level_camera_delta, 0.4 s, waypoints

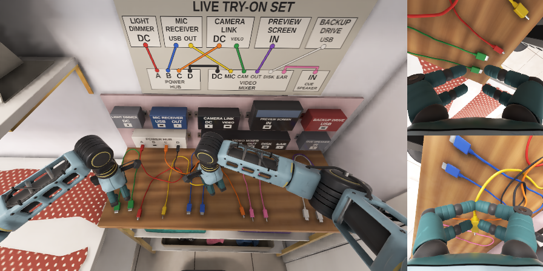R 24 599 293, 3 100 3, -47 -1 88, 0, tips 19 -5 109, 19 7 109, -19 11 108, -19 -12 108. L -279 576 254, -3 100 -2, 46 0 -89, 24, tips 19 20 109, 19 -20 109, -19 -20 109, -19 20 109. Base. Head 0 49. Camera 670, 0 75 66, 100 0 0

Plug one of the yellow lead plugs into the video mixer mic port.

R536499527500435499500t500510492i500485488m500485489r500515489 L500500500t500500500i500500500m500499500r500500500 B500500500
